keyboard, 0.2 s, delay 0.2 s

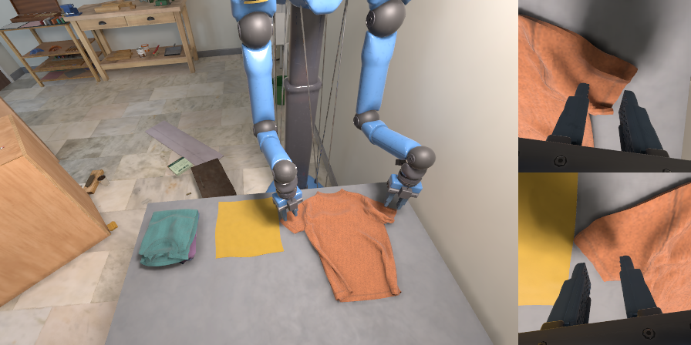R 65 778 496, 9 99 -7, 91 -5 41, 34. L 457 778 529, -8 99 -8, 95 5 -30, 34. Base. Camera 1643, -5 73 68, 100 6 0

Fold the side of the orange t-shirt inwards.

R> a2 f3 s2 e1 L> d3 f3 s1 i1 q1
